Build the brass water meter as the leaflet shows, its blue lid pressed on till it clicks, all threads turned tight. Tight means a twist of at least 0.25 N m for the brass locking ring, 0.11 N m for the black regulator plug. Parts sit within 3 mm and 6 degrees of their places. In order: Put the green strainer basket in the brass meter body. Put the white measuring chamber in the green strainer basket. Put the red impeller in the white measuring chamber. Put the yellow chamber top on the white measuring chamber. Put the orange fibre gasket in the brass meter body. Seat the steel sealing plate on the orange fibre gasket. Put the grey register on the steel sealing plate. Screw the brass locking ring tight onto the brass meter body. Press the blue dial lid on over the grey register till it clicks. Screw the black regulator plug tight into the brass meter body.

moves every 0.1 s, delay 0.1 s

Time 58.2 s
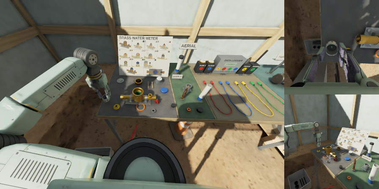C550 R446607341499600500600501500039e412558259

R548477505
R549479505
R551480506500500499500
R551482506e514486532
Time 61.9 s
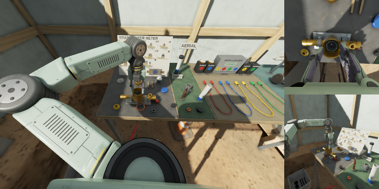C550 R493602346500600500600500500047e425548287

R501494500500504500500
R501493500500509500500
R504493499500514500500
R507494499500518500474
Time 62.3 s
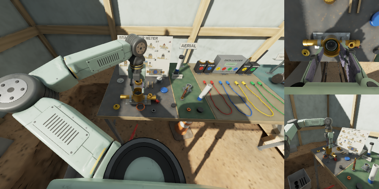C550 R494600346500600500600500494047e425548288

R511495499500519500500
R513497498500519500500
R516498497500519500500
R519499497500519500500
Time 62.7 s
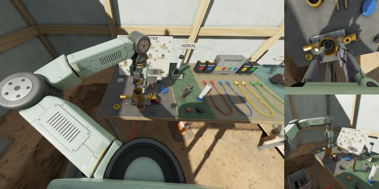C550 R498597345500600500595500469034e427549291

R521500497500519500500
R523502497500519500500
R524504496500519500500
R525505496500519500500
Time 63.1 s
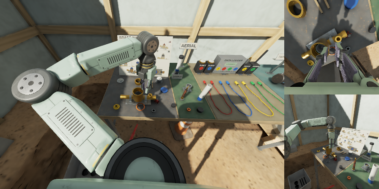C550 R507598344500600500581500442021e431550298

R524505496500519500500
R523505497500519500500
R520506497500519500500
R518507498500518500500
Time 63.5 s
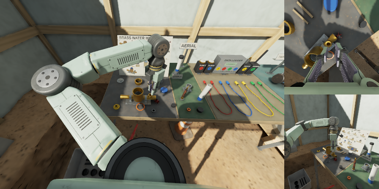C550 R516600342500600500565500424021e435551304

R516507498500519500500
R514508498500519499500
R511508498500519499500
R508509498500519500500e505514509
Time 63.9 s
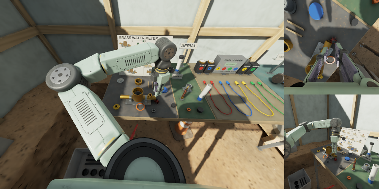C550 R522602341500600500543500410021e439554309

R505509499500519500500e503514507
R503509500500519500500
R500509500500519500500
R500510500500519500500
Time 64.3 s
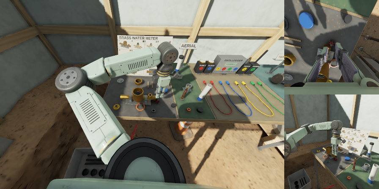C550 R525607341500600500513500401021e441560312

R500509500500516500500
R500507500500513500500
R500504500500507500500
R500503500
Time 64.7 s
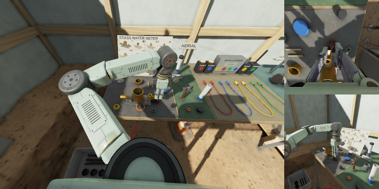C550 R525610341500600500494500400021e440563312

hold
hold
hold
R499502500500506500505
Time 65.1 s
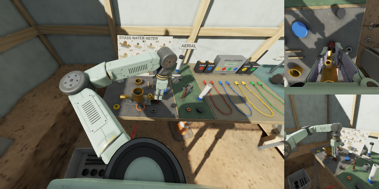C550 R525611341500600500491500400021e440563312

R498505501500510500500
R498508501500509500500
R500509500
R501510499
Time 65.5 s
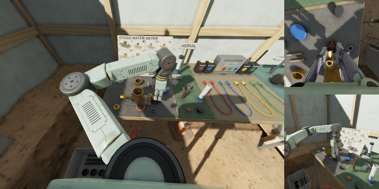C550 R524612341500600500482500402026e440565312

R500510500
R499508500
R500505500
hold
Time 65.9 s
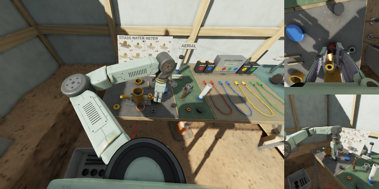C550 R524616341500600500481500402026e440567312

hold
R500500500500500500483
hold
hold
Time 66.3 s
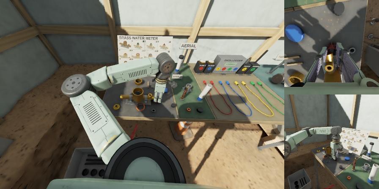C550 R525617341500600500481500402026e440567312

hold
hold
hold
hold
hold
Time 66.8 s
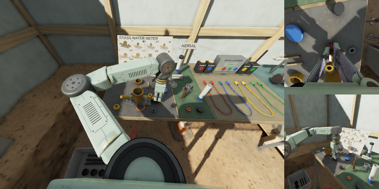C550 R525617341500600500481500402010e440567312

R503500499
R506499497
R509499496
R509498496
R507493497
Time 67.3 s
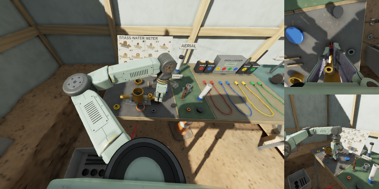C550 R527617340500600500481500402010e441567313

R503486499500499500500
R500475500500496500500
R499468500500493500500e502474496
R497465500500489500500e500462490
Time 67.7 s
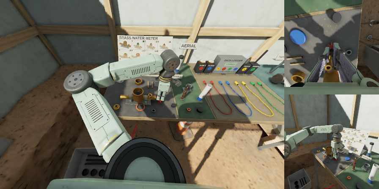C550 R528611339500600500483500401010e443563314

R493467501500486500500
R480470504500485500500
R466473507499485500500
R454478509499485500500
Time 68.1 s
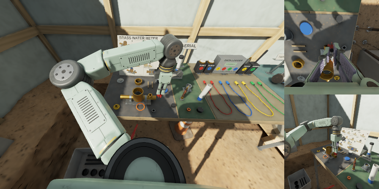C550 R525597340500600501501501400010e441551309

R448482510500485500500
R449488510500485500500
R455493508500485500500
R464500507500487501500
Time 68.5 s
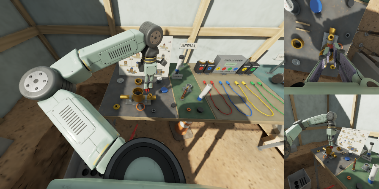C550 R505589344501600500522500403010e431550297

R473505505500490501500e490496482
R485509503e495491486
R494510501e498491491
Re500494496
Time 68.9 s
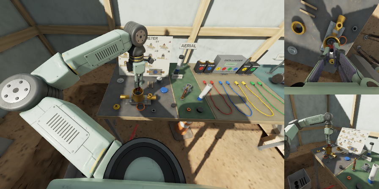C550 R494591346500600500536500407010e426548289

hold
hold
hold
R501502500
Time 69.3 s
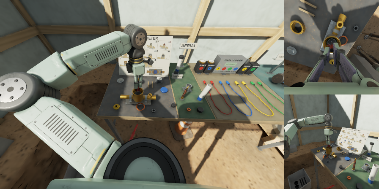C550 R493592346500600500536500407010e426547288

R501505500
R501512500
R500518500
R500521500
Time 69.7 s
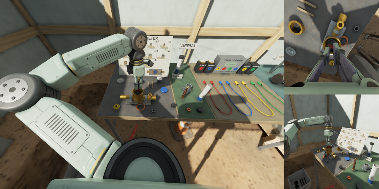C550 R494595346500600500536500407010e426548289

R500520500
R500518500
R500516500
R500512500
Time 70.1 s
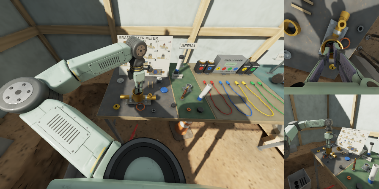C550 R494603346500600500536500407010e425551289

R500507500
hold
hold
hold
R500500500500499500504
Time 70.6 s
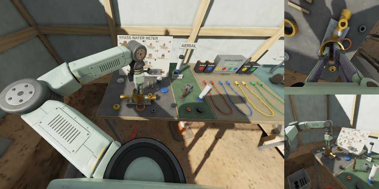C550 R494606346500600500536500407010e424553289

hold
R500500500500500500500
hold
hold
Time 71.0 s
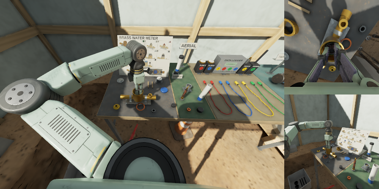C550 R494606346500600500536500407014e424553289

hold
hold
hold
hold
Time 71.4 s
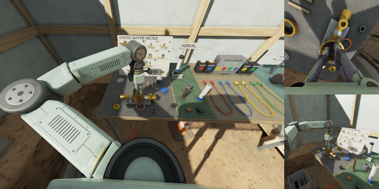C550 R494606346500600500536500407014e424553289

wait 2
R500495500
R500489500500499500500
R500484500500495500500
R498483499500491500500
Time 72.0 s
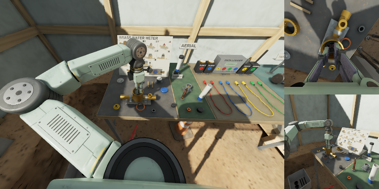C550 R494602346500600500539500408014e425551289

R492487496500486500500
R484492493500482500531
R475499489500480500500
R467504486500480500500
